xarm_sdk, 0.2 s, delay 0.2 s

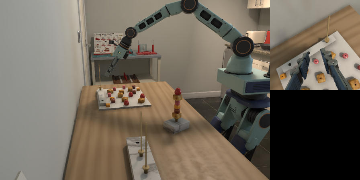R 745 -244 169, 50 -14 -85, -27 -96 0, 34. Base. Camera 794 1160 504, -14 -94 -31, -99 15 -1
arm.set_servo_cartesian([745.5, -244.2, 169.1, -179.9, -31.4, -15.5])
arm.set_gripper_position(209)
base.move(0.0, 0.0, 0.0)

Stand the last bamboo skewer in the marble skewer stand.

arm.set_servo_cartesian([757.0, -301.6, 171.5, -180.2, -32.0, -16.4])
